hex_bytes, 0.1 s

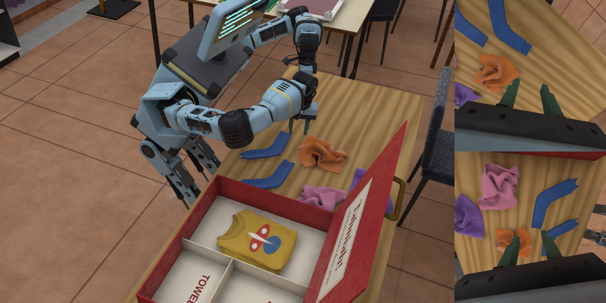R 262 1015 1232, 1 100 1, -99 1 13, 43. L 317 1016 1519, 0 100 0, 8 0 100, 43. Base. Camera 2056, 0 67 74, 100 0 0

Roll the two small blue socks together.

83E86D8068038007F59B27E07A880D7FF8017109B8800800800
